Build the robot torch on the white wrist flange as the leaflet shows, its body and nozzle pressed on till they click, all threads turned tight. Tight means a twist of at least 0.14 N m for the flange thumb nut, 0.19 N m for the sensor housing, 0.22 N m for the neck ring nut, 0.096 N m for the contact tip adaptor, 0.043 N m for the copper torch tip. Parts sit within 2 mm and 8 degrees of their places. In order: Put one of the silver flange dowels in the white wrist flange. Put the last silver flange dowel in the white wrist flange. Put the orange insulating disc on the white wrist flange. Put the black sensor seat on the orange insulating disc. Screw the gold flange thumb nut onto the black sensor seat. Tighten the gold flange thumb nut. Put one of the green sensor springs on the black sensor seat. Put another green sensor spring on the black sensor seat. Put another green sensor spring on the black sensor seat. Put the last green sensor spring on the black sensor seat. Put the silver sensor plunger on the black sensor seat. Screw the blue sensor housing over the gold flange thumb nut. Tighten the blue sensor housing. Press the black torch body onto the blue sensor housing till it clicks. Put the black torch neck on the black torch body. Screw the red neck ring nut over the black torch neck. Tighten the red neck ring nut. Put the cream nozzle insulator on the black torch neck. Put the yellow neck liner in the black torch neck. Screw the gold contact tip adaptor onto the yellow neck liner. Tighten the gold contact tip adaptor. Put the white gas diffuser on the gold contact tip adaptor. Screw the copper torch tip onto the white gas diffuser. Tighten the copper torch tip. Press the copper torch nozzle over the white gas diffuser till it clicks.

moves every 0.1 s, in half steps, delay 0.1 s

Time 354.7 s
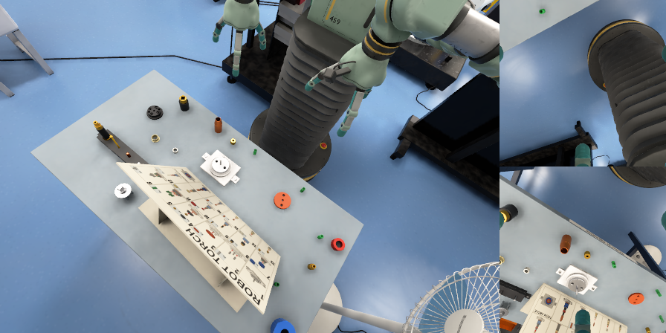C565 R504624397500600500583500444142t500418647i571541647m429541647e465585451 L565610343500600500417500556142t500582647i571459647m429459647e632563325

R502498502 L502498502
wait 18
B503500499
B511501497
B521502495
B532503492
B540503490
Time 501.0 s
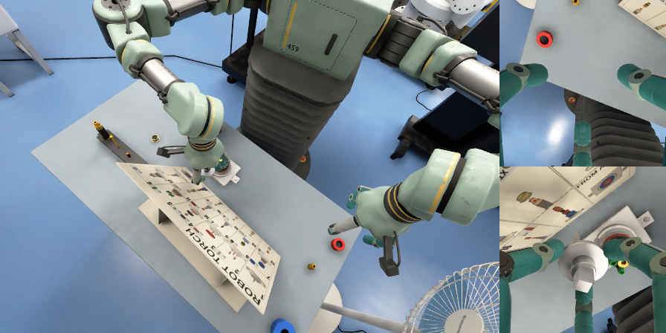C565 R485654316500600500535500594042t500472646i524515646m475516647e443592372 L565624272500600499404500471071t500543647i538478647m463478646e632567298

B502536430
B502538425
L500498500 B502539423
B502538426
B501535431
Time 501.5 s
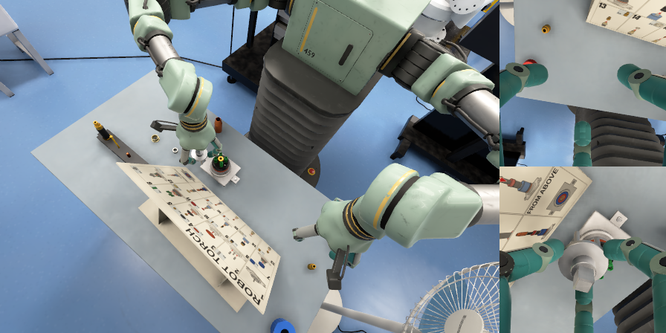C565 R479654328500600500557500582042t500472646i524515646m475516647e452592394 L546624266499600500400499496071t500543647i538478647m463478646e617567275

B501531440
B501525451
B500518465
B500510481
hold
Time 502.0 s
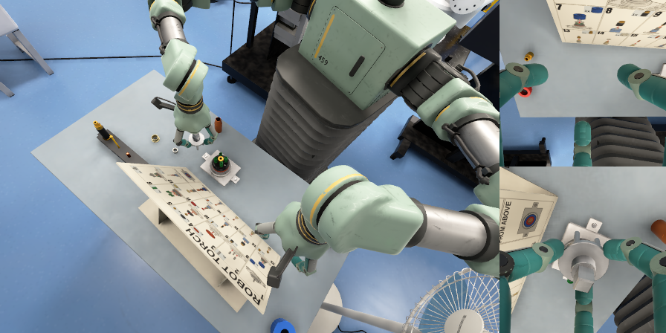C565 R476654339500600500572500569042t500472646i524515646m475516647e462592409 L530624265499600500401499516071t500543647i538478647m463478646e600567260

hold
hold
hold
hold
R517498494
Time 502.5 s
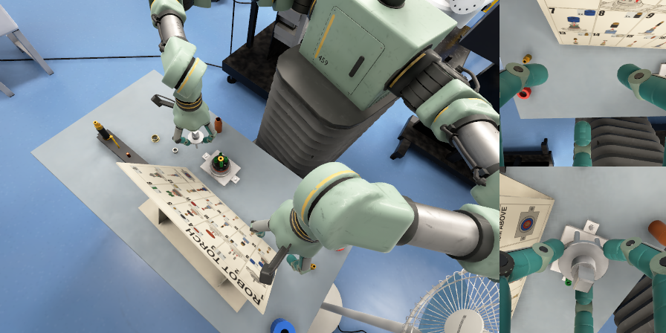C565 R476654341500600500573500569042t500472646i524515646m475516647e463592410 L529624266499600500401500517071t500543647i538478647m463478646e600567259

R537498487
R560502478
R577504470
R584508467
R582514467
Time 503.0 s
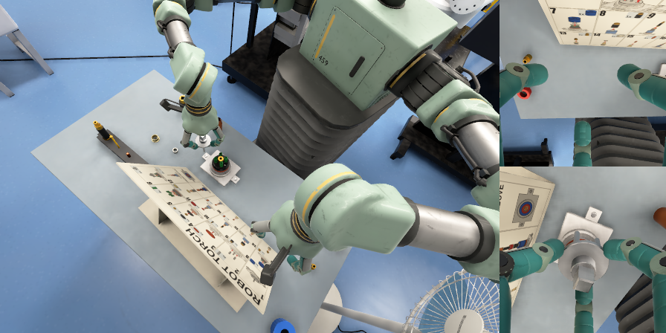C565 R483655337500600500573500569042t500472646i524515646m475516647e464593405 L529624266499600500401499517071t500543647i538478647m463478646e600567259

R565522475
R546528484
R525524493
hold
hold
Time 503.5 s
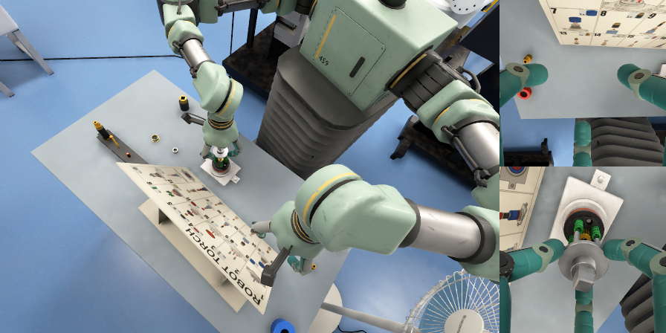C565 R495659332500600500573500569042t500472646i524515646m475516647e467597397 L529624265499600500401499517071t500543647i538478647m463478646e600567259

hold
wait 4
R499496504
hold
hold
hold
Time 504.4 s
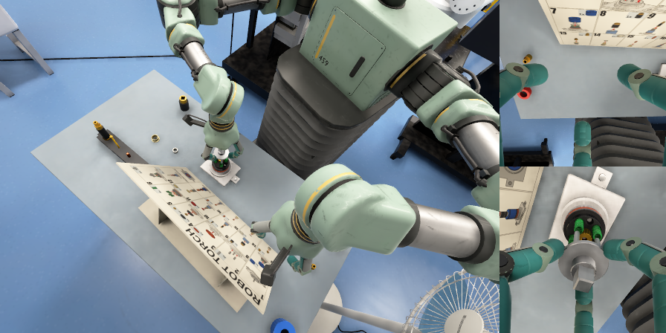C565 R495660332500600500573500569042t500472646i524515646m475516647e467597397 L529624265499600500401499517071t500543647i538478647m463478646e600567259

hold
R501498504
R501498506500504500500
R501502506
R501506506
R501510504
R500512502
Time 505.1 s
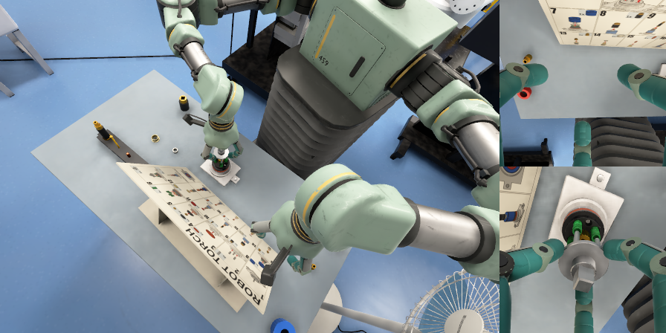C565 R495661332500600500574500567042t500472646i524515646m475516647e467598397 L529624265499600500401499517071t500543647i538478647m463478646e600567259

R500512502
R500512502
R502512502
R502512502
R502512502
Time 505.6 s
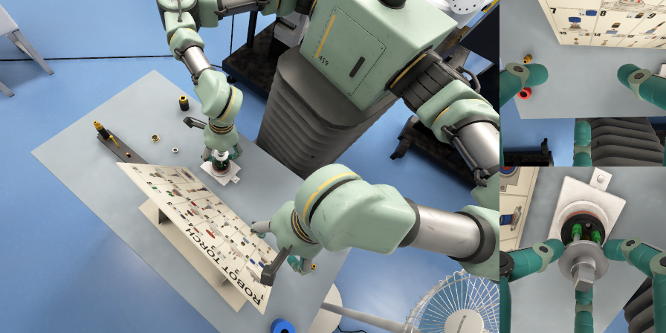C565 R495664332500600500574500567042t500472646i524515646m475516647e467600397 L529624265499600500401499517071t500543647i538478647m463478646e600567259

R501512504
R501512504
R501512504
R500512502
R500512502
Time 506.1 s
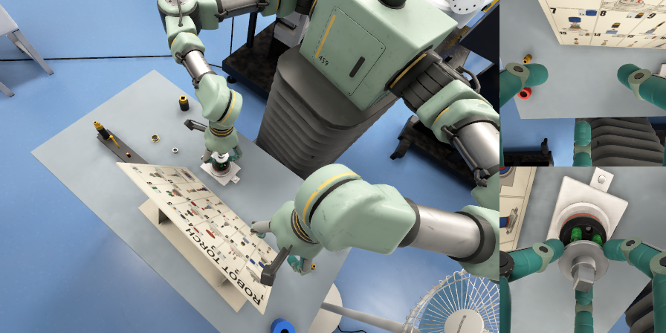C565 R495667332500600500574500567042t500472646i524515646m475516647e467602397 L529624265499600500401499517071t500543647i538478647m463478646e600567259

R500512502
R500510502
R501508504
R501506504
hold
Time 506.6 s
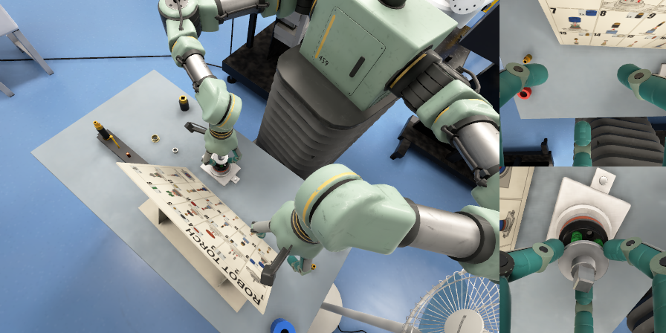C565 R495669332500600500574500567042t500472646i524516646m475516647e467604397 L529624265499600500401499517071t500543647i538478647m463478646e600567259

hold
R500502502t501506498i492496497m509495497 L519512488500474500500
Rt500502499i497499499m503498499 L539528471500448500500
Rt500499500i501500500m499500500 L556546450500420500500
R502496502t500498500i502501500m498501500 L564556437500404500500
R502478504t500496500i503502500m498502500 L563564427500394500500
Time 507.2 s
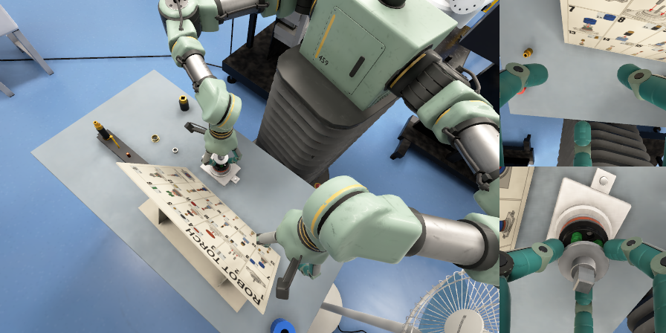C565 R495669332500600500574500567043t500472646i525516646m473517647e467604397 L533627262499600500400499496071t500543647i538478647m463478646e604570258

R501452504t500499500i500501500m500501500 L560568422500390500500
R496420513m501500500 L552572421500390498500
R485404526t500499500i500499500m501499500 L546574417500390498500
R467422559500502500500t500499500m500498500 L536576417500390498500
R445454592 L525578414498390500500
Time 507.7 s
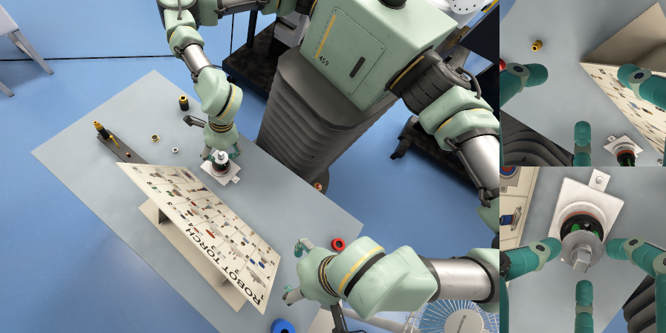C565 R494661333500600500574500567047t500470646i526517646m473518647e466598398 L544641247500600500427500432071t500543647i538478647m463478646e614580254

R432488616500504500500 L515580413498388500500
R424508629 L505582413498388500500
R424520631500504500500 L495582414498388500500
R424526631 L487582415500390500500
R424530631502504500500 L478578420498394500500
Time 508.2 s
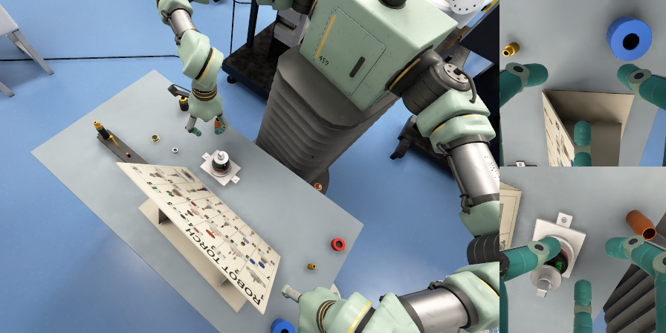C565 R482657353500600499575501566047t500469646i527516646m472516647e461594421 L546657229500600500492500400071t500543647i538478647m463478646e612590253

R424532629 L473574429498400500500
R426536629500504500500 L470564443498414500500
R428538626 L472554457498430500500
R432538616500504500500 L481536474498452500500
R441536604
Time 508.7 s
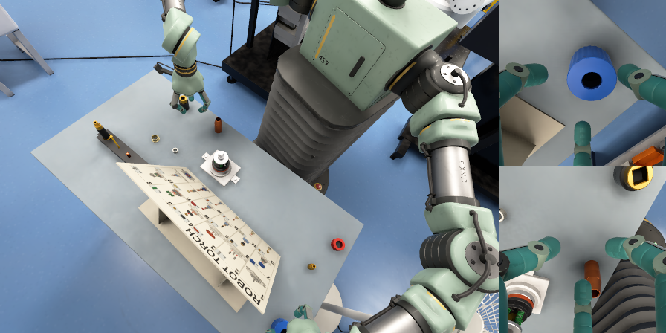C565 R468663377500600500577500564047t500469646i527516646m472516647e462597448 L541671216500600501553500415071t500543647i538478647m463478646e599600255

R453534585
R464532565
R477522541
hold
hold
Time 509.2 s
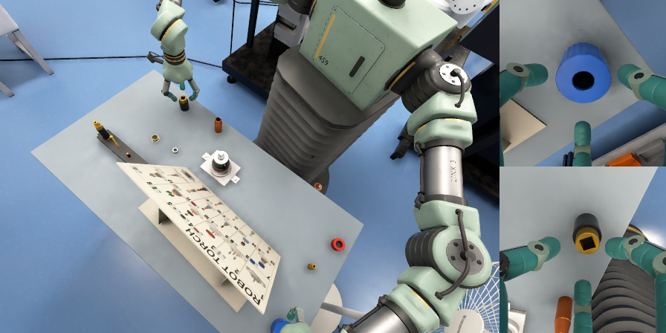C565 R458670393500600500578500563047t500469646i527516646m472516647e466599463 L540674214500600500563500422071t500543647i538478647m463478646e596602256

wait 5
R502498500
hold
hold
L506512503
L508528503
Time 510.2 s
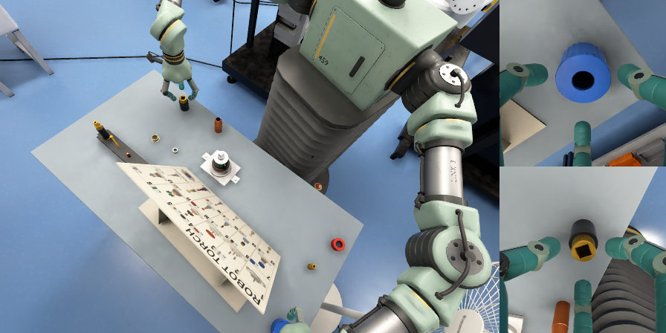C565 R458671394500600500578500563047t500469646i527516646m472516647e466600463 L540674214500600500562500422071t500543647i538478647m463478646e596602256

L508538503
R502496500 L506538503
L504526503
hold
hold
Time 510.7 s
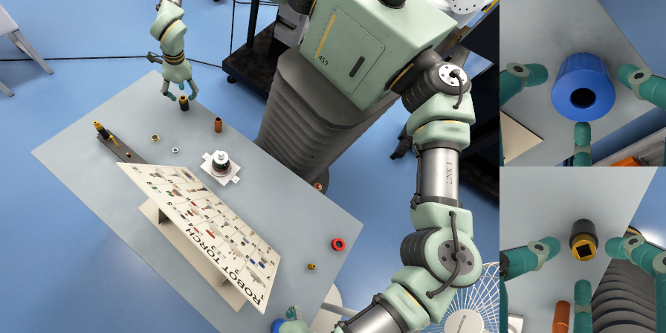C565 R458671394500600500578500563047t500469646i527516646m472516647e466600463 L541680214500600500562500422071t500543647i538478647m463478646e596606256

R502498502 Lt500496500i496502500m503502500
L502498502t500495500m504503500
Lt500495500i496502500
R502498502 Lt500495500i496503500m504503500
Lt500494500i496503500m504502500
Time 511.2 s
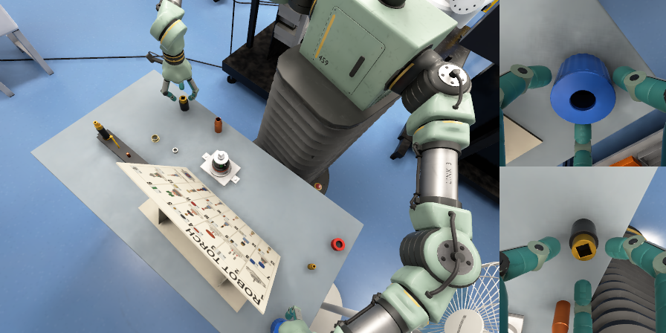C565 R458671394500600500578500563047t500469646i527516646m472516647e466600463 L541681214500600500563500422063t500539647i534480647m466480647e596606256

Lt500494500i496503500m504502500
Lt500499500i495502500m504502500
Lt500499500i499500500m501500500
Lt500493498i492504498m508504498
Lt500486496i485509495m515509495
Lt500482494i480512492m520512492
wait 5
L501494504
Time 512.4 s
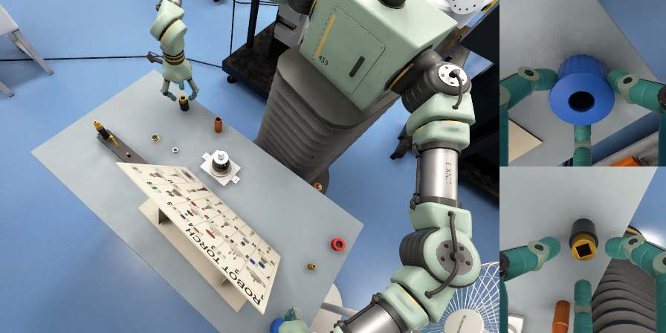C565 R458671394500600500578500563047t500469646i527516646m472516647e466600463 L541681214500600500562500422052t500533646i529483646m470482646e596606256

hold
hold
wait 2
L504474503
L505450505
L510414515500498500500
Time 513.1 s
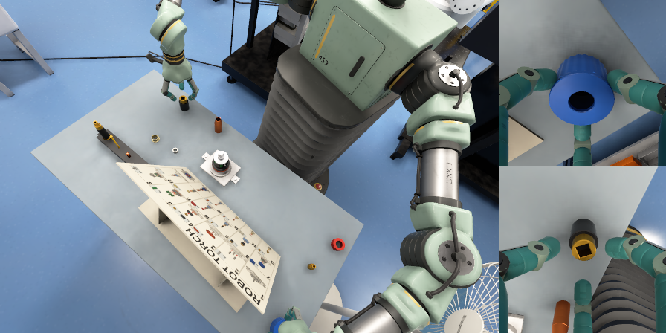C565 R458671394500600500578500563047t500469646i527516646m472516647e466600463 L541680214500600500562500422052t500533646i529483646m470482646e596606256

L516390530500496500500
L523380555500494500500
L527382581
L524398606502494500500
L516414625502494500500
